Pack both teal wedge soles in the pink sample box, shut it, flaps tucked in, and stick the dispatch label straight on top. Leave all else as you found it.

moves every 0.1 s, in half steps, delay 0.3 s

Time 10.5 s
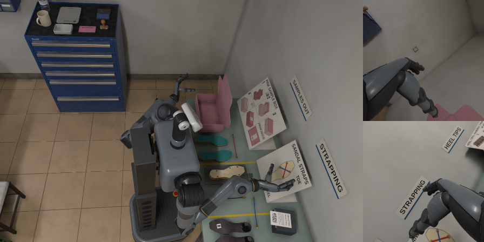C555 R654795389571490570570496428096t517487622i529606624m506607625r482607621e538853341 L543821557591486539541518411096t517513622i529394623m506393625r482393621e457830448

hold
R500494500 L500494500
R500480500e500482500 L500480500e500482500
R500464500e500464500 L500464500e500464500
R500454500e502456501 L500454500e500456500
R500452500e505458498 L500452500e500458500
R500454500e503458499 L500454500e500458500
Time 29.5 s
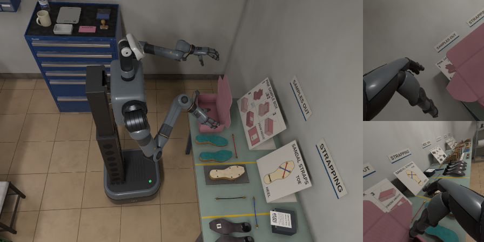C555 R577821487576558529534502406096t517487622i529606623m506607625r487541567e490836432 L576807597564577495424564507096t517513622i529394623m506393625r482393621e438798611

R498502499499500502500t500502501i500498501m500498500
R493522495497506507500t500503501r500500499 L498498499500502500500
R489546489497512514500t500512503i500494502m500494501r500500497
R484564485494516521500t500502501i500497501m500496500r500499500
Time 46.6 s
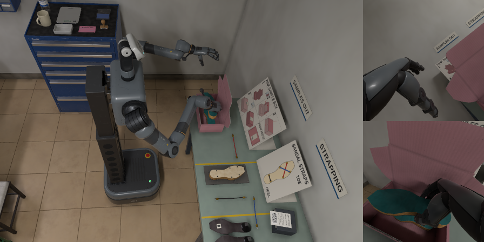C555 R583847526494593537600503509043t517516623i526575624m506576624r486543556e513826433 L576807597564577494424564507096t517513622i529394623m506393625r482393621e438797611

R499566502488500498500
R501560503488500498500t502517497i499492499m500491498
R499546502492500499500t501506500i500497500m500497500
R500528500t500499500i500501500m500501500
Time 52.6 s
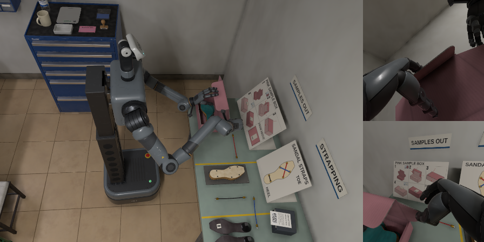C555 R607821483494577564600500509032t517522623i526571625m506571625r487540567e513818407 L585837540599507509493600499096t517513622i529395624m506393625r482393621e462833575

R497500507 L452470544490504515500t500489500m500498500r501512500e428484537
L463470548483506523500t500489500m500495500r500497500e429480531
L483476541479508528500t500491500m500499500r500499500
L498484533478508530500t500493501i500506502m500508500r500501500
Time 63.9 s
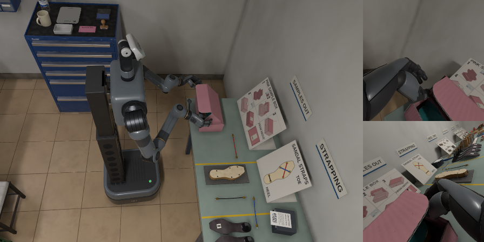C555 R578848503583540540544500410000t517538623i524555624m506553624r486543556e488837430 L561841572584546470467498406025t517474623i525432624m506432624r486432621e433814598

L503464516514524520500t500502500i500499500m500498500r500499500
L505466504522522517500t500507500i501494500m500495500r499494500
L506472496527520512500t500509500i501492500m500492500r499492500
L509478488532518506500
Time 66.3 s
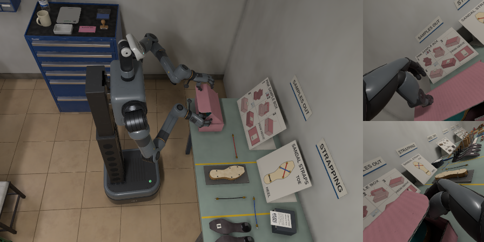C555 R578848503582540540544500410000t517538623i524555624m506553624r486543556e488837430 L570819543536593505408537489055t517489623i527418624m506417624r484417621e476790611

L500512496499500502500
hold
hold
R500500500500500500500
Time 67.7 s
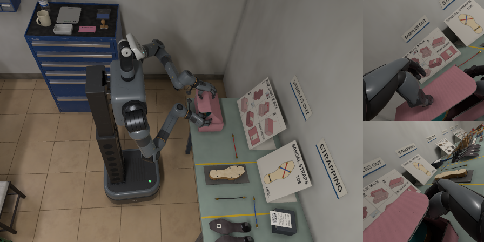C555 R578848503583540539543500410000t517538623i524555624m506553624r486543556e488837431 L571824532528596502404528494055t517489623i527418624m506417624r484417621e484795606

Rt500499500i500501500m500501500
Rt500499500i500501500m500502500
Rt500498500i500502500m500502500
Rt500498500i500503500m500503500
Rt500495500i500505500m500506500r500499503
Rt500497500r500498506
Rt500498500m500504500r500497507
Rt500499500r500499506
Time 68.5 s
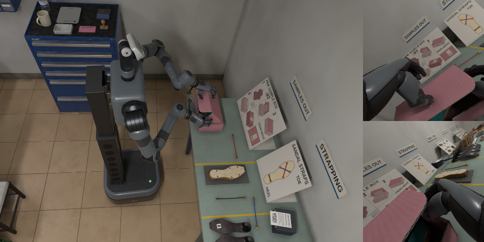C555 R578848503583540539543500410008t517534624i525559625m506558624r486543557e488837430 L571824532528596502404528494055t517489623i527418624m506417624r484417621e484795606

R493498495t500496500i500503500m500504500r500500504
R477492487499498502500r500500503
R463486480499496504500t500496500i500504500m500504500 Lt500501501
R456480469498492506500t500497500i500504500m500503500
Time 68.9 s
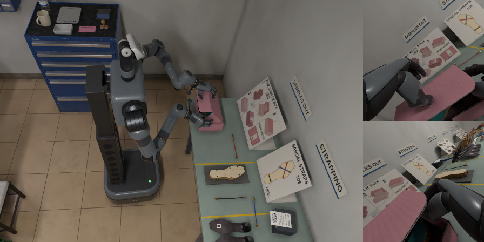C555 R577848503583540539543500410015t516531623i525562625m506562624r487541565e487837430 L571824532528596502404528494055t517489623i527418624m506417624r484417621e484795606

R465478461499486508500i500502500
R490482458500478513500
R511486459498472516500t500501500i500499500m500499500e500478425
R519488460497470518500e509472424
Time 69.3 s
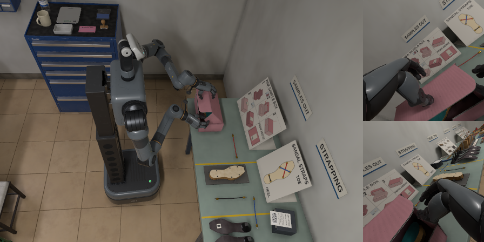C555 R570845498579543543548500412023t516527624i525567625m506566624r487540566e482837424 L571824532528596502404528494056t517490624i527418624m506417624r484417621e484795606

R520490465498468516500t500502500m500499500
R523490468496468516500t501506499i500498500m500498500r500500499
R527490474493468512500t500501500i500499500m500499500r500500501 L500500500t500499499
R532492482492468510500t501505499i500497499m500497499r500500499
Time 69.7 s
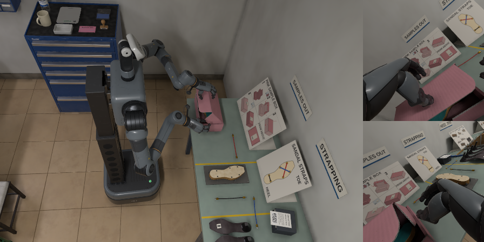C555 R572842489560553560567507426022t516528624i525566625m506566624r487540566e481831405 L571824532528596502404528494056t517490624i527418624m506417624r484417621e484795606

R537496488491468507500t500499500i500499500m500499500r500500501e543454454
R542498496490466505500
R547500505489468502500
R549500512487468500500
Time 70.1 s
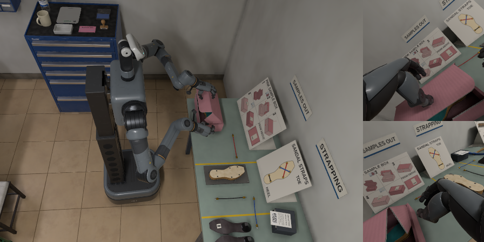C555 R577840485542560568581510442016t517532623i525564624m506564624r487540566e486825396 L571824532528596502404528494056t517489623i527418624m506417624r484417621e484795606

R551502517486468497500
R554502520486468497500
R556504527486468497500
R557508541486468497500e574460524
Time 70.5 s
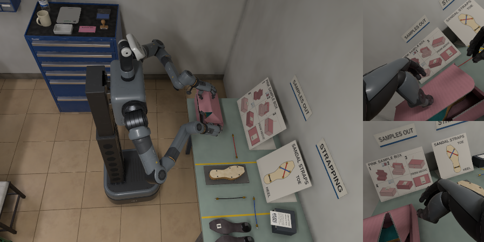C555 R586840487523567570593506463018t517530623i525564625m506564624r487540567e497815390 L571824532528596502404528494056t517489623i527418624m506417624r484417621e484795606

R559514554489470496500e576468541
R556518572491476496500
R549522585492482499500
R543524591494484500500
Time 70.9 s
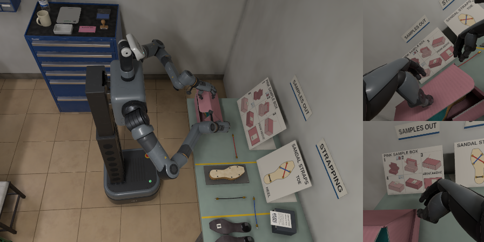C555 R600843496506574567599501490018t517530623i525564625m506564624r487540567e517805396 L571824532528596502404528494056t517489623i527418624m506417624r484417621e484795606

R527528581496488499500 Lt500500501
R500532551498494499500
R481530523500498500500
R483518506
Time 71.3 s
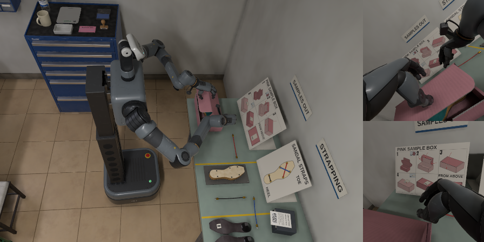C555 R609847512499577564600500501018t517530623i525564625m506564624r487540567e527804409 L571824532528596502404528494056t517489623i527418624m506417624r484417621e484795605

R494506500500500500500
R499500502
hold
hold
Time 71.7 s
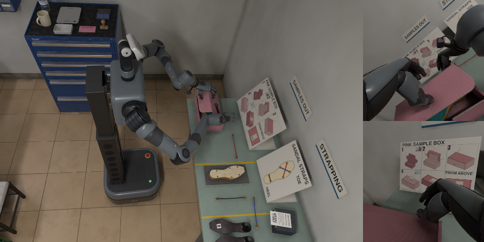C555 R607852517498577564600500503018t517530623i525564625m506564624r487540567e527808415 L571824532528596502404528494055t517489624i527418624m506417624r484417621e484795606

Lt500500499
L500502500
R497502503 L502510501t500501499
R493504506500498500500 L503520503499498497500
R492504505 L503522503500498496500
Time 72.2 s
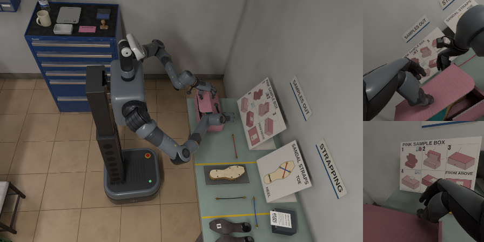C555 R607852517498577564600500503018t517530623i525564625m506564624r487540567e527808415 L571825532528596502404528494055t517489624i527418624m506417624r484417621e484795606

R492504505500498500500 L503522503501498496500
R492504505500498500500e503496499 L503526503501498496500
R492504504500498500500 L501532503500498496500
R494504504t500498501 L497540501500498494500
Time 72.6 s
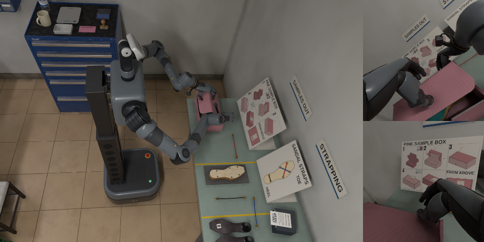C555 R605852518497577564600500504018t517530623i525564625m506564624r487540567e527808415 L572828533529596502405530493056t517489623i527418624m506417624r484417621e483797605

R492504504t499497501 L496544500501500492500t499500501
R493504502t499496501 L499548502500500494500
R496504500t499494501 L506548502500500494500e489516494
R496504500t499494502 L509546504502500490500t500498500e489516494
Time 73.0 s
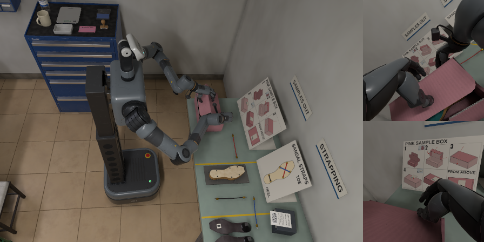C555 R604853519497577564600500506015t517532623i525564625m506564624r487540567e527808415 L572835533533594503406533492057t517490623i527418624m506417624r484417621e480802604

R494506500t499493502 L503546503502500490500t500496500e486520493
R491508501t499493502 L491540501500500496500e484516496
R493508502t499492501 L483532500t499497500i500497500m500498500r500497500
R495508502t498490501 L478522500499500502500
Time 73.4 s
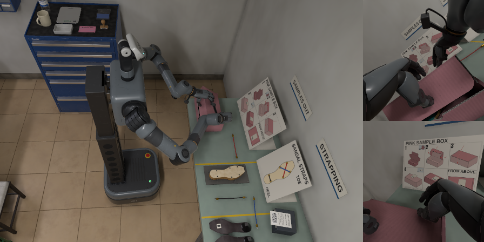C555 R603853519497577564600500505015t517533623i525564625m506564624r487540567e527808415 L572843533537593503408537492059t517492624i527418624m506417624r484417621e479804603

L477520500t500501500i500495500m500495500r500495500
R498506499t498490502 L475530499t500503500
L475536499t500505500i500496500m500497500r500497500
Rt498494501 L479540499501500503500i500498501
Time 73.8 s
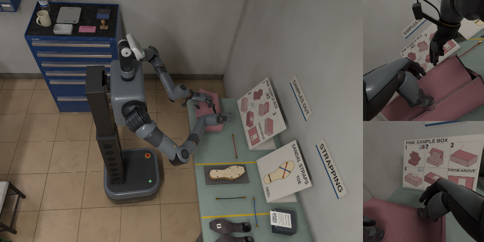C555 R602854519497577564600500506017t518531623i525564625m506564624r487540567e526809414 L569850533538592503408538492060t516491624i527414624m506414624r484415621e474807602

L485538499
Rt499499500 L490536498499500502500
Rt500504499 L492530499i500502500m500504500e497504497
Rt501506499 Li500503500
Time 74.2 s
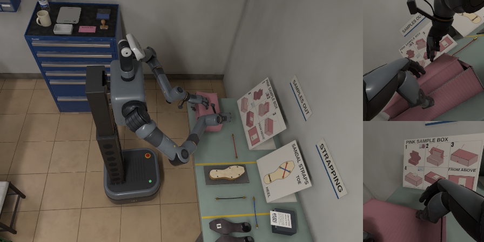C555 R602855519496577564600500506024t516524625i525564625m506564624r487540567e526809414 L564858533538592503408538492071t516495624i528409625m506407624r484411621e471810602

Lm500506501
Li500503500
Lm500507501
R498490495t500499500i500502500m500502500 L497498501m500508500
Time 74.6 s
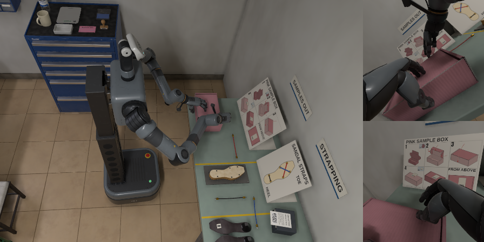C555 R602855519496577564600500506021t516526624i525564625m506564624r487540567e526809414 L563862532538592503408538492071t516495624i528409625m506407624r484411621e470811601

R495470479 L494476500m500508500
R490450458501504503500t500497500i500504500m500504500 L492454504499504502500t501499500i500501500m500504500r500501500
R487438437502512505500 L493436508500508500500t501497500i500501500m500499500
R484442428505518508500t500497500i500503500m500503500 L495436513499514497500t500499500m500501500e490450537
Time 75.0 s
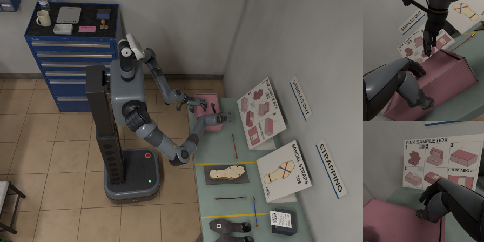C555 R601852517496577564600500505021t516528624i525565625m506565624r487540567e525808412 L562860532538593503408538492066t516496624i527412625m506413625r484411621e470810602

R489460427510524514500 L505448526498526493500t500495500i500504500m500503500r500505500e481432544
R492478431511530517500 L512464537499534491500t500495500m500505500e472424545
R492488429511534517500m500501500 L514472542497536490500i500504500m500505500r500505500e467430537
R493490421510532514500t500499500i500501500e463490452 L515474540496538492500t500493500i499507500m500505500r500505500
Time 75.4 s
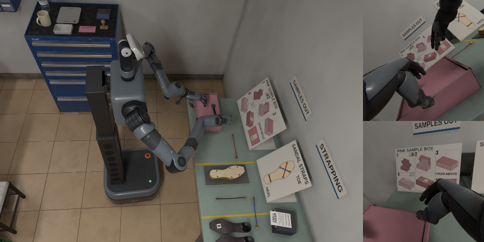C555 R599841504500575566600505495027t516525624i525569625m506569624r487540567e522804402 L561848534539592499408539500064t517494624i527413625m506414625r484412621e469803607

R493492404503528510500 L510476536496538492500t500496500i500505500m500506500r500505500
R493496393497522503500 L504478534496538492500t500493500i499507500m500506500r501508500
R494500391489514496500 L495484530498538493500t500497500i500505500m500506500r500505500
R495502393481506489500e454456446 L489488530498536495500t500493500i499505500m500506500r500505500
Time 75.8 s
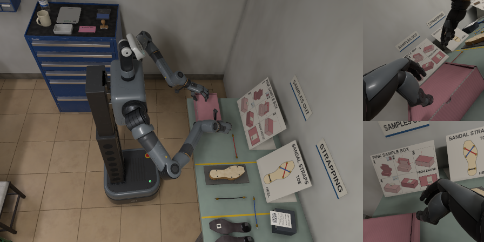C555 R597837485510570570594517470029t516524624i526570625m506570624r487540567e512802388 L565841544543589485416546528049t517486624i526421625m506421625r484420621e461786616

R495506393478502485500e452450450 L481494529498536495500t500496500i499506500m500506500r500505500
R496506396478500485500e452452456 L474498524496538494500t500496500i499506500m500506500r500505500
R497508394476500485500e454456463 L464502521495538496500t500496500i499505500r500505500
R495508393476500485500e452456467 L458504516496538499500t500496500i500504500m500503500r500505500
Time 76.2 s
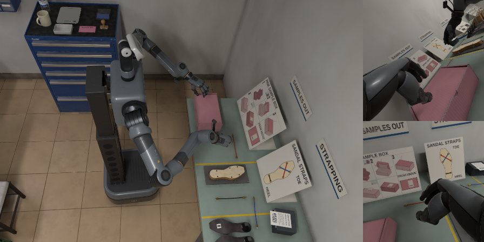C555 R597838463519576562592508462029t516524624i526570625m506570624r487540567e503796379 L563838549541587473427549547038t517481624i526426625m506428625r485426621e454785617

R495508393478500485500e451456471 L454506515498538499500t500495500
R495508393478500485500 L452510514498538499500t500495500i500503500m500502500r500503500
R496508392476500485500 L450510513497538497500t500498499m500502499
R495508393476500485500 L450510513496536499500t500495499i500505499m500504499r500502500
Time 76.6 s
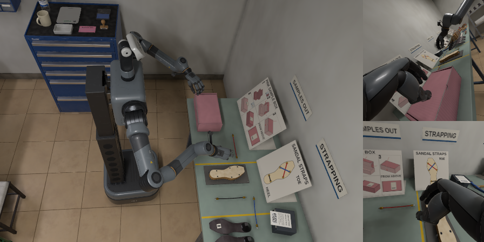C555 R596840436529584546592489463029t516524624i526570625m506570624r487540567e490783369 L553839553532585459447552567026t517476624i525433625m506433625r486433621e446790615

R494508395478500483500 L453510512498534499500t500497500i500502500m500501500
R497508394478500483500e451508494 L463508507498528499500t500496499i500503499m500501499
R496510392478500485500 L482504504500516500500t500501500i500499500m500499500
R497510394476500485500 Lt500500501
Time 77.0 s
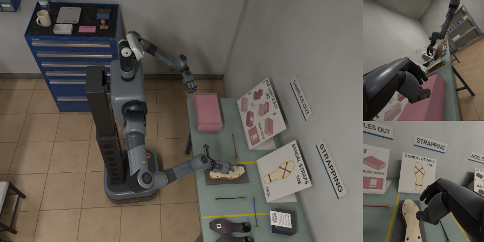C555 R595841415538587533590473466029t516524624i526570625m506570624r487540567e482779366 L543841556523584451465554576019t517472623i525436625m506436624r486435621e445789615

R495510393477500483500 Lm500500501
R495508393478500483500
R495508393478502485500
R497508394476502485500
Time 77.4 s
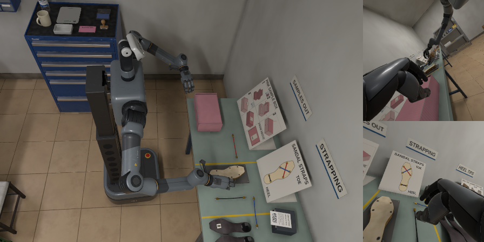C555 R595843388550585516585455474029t516524624i526570625m506570624r487540567e468787366 L539841557518584449473554579018t517471624i525436624m506436624r486436621e446789615

R499510395477500483500
R498510397478500483500
R496510402478500485500
R498510420481500489500e531564559
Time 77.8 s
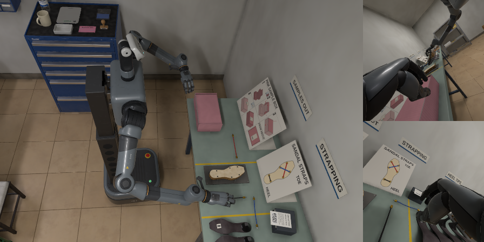C555 R594844364560580501579441483029t516524624i526570625m506570624r487540567e460807376 L539841557518584449473554579018t517470624i525436624m506436625r486436621e447789615

R500506461
hold
R500496500
hold
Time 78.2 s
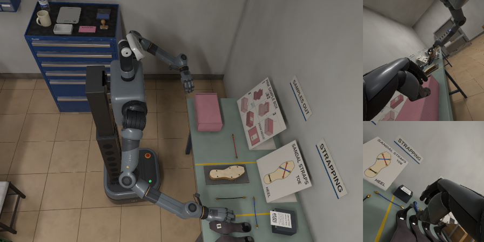C555 R593846347565575491574434490029t516524624i526570625m506570624r487540567e464820387 L539841557518584449473554579018t517470624i525436624m506436625r486436621e447789615

R500498500501500498500
E499500
E486500
E460499
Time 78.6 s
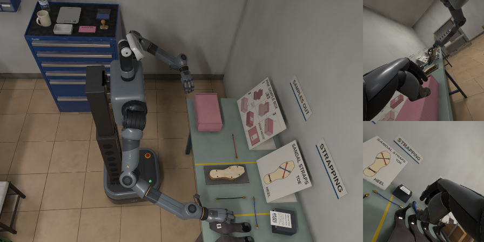C555 R593846347566575491574433491029t516524624i526570625m506570624r487540567e465821388 L539841557518584449473554579018t517470624i525436624m506436625r486436621e447789615

E434498
E423498
E435499
hold
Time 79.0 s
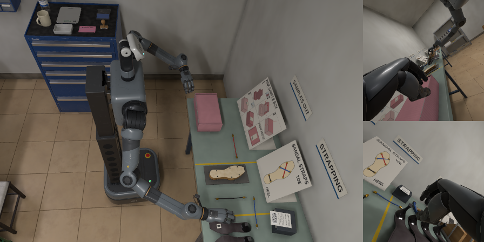C555 R593846347566575491574433490029t516524624i526570625m506570624r487540567e465821388 L539841557518584449473554579018t517470624i525436624m506436625r486436621e446789615

hold
hold
hold
hold
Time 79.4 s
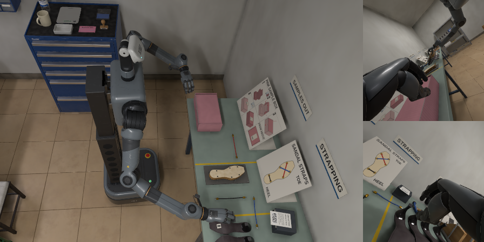C555 R593846347566575491574433490029t516524624i526570625m506570624r487540567e465821388 L539841557518584449473554579018t517470624i525436624m506436625r486436621e447789615

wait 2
B503500500
B512500500
B526500500
B540500500
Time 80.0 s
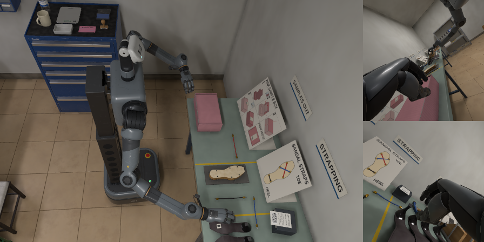C555 R593846347566575491574433490029t516524624i526570625m506570624r487540567e465821388 L539841557518584449473554579018t517470624i525436624m506436625r486436621e447789615

B551500500
B557500500
B558500500
B556500500
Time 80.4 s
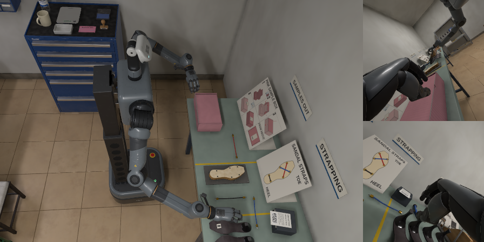C555 R609845349566574491574433490029t516524624i526570625m506570624r487540567e481821391 L555841559518584449473554579018t517470624i525436624m506436625r486436621e463789618

B550500500
B541500500
B528500500
B514500500
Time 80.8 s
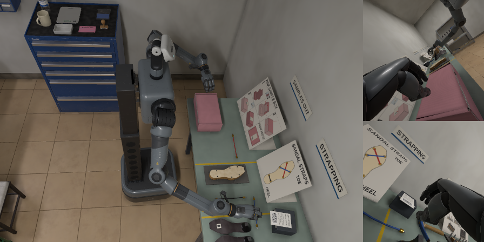C555 R634846354566575491574433490029t516524624i526570625m506570624r487540567e505821395 L580842564518584449473554579018t517470624i525436624m506436625r486436621e487789622

hold
hold
hold
L502500500
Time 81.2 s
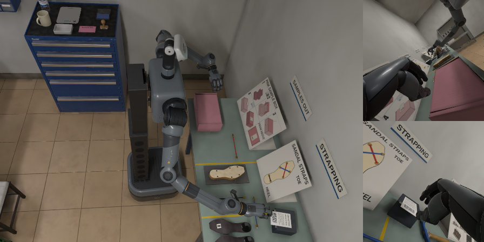C555 R642846355566575491574434490029t516524624i526570625m506570624r487540567e513821396 L588842565517584449472554579018t517470624i525436624m506436625r486436621e495789623

R506504502
hold
hold
hold
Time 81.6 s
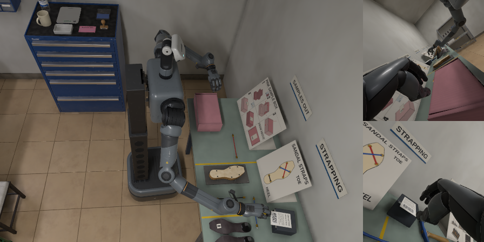C555 R641846355566575491574433490029t516524624i526570625m506570624r487540567e513821396 L587841565518584449473554579018t517470624i525436624m506436625r486436621e494788623

hold
R516522500t501501500i500499500m500499500
R532544500t501502500i500497500m500497500
R544560498t501504500i500498500m500499500r500500499
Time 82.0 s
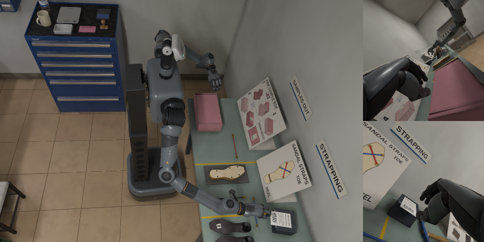C555 R641846355566574491574433490029t516524624i526570625m506570624r487540567e513821396 L587841565518584449473554579018t517470624i525436624m506436625r486436621e494788623

R550564498t500502500i500498500m500498500r500500499
R550550498t500502500
R546530498t500506498i500497499m500497499r500500498
R536514496t500502500i500499500m500499500r500500501
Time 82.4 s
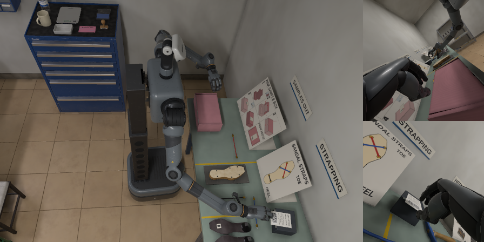C555 R648856354566574492574433490025t517527624i525568625m506568624r487540567e522825401 L587841565518584449473554579018t517470624i525436624m506436625r486436621e494788623

R528506496t500499500r500500501
R522500496
R518498498t500501500i500498500m500498500
Ri500499500m500499500
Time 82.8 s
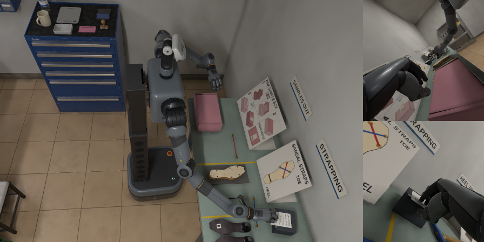C555 R658862354566575491574433490020t517530623i525566624m506566624r487540566e537825406 L587841565518584449473554579018t517470624i525436624m506436625r486436621e494788623

R500496500t500506499i500498499m500498499r500500497
R496494500t500503500i500496500m500496500r500500501
R496494500t500501500i500499500m500499500r500500501
R496494500t500499501
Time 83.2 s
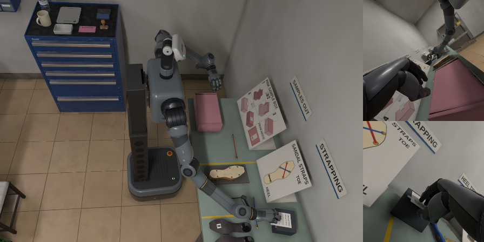C555 R661862353566575491574433490018t517531623i525565624m506565624r487540566e541823406 L587841565518584449473554579018t517470624i525436624m506436625r486436621e494788623

R496496500t500502500i500496500m500497500
Ri500498500m500498500r500500499
Rt500501500i500499500m500499500r500500499
Rt500503500i500496500m500496500r500500501
